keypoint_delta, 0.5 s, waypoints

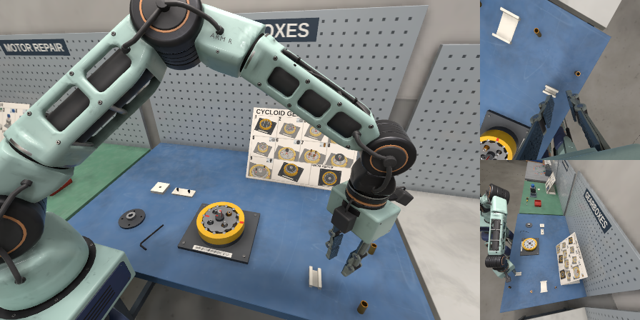R 207 448 286, -1 100 1, 45 1 -89, 32. Base. Camera 584, -2 54 84, 100 3 0

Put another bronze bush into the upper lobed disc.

R555542455503500499502499499 B500500500
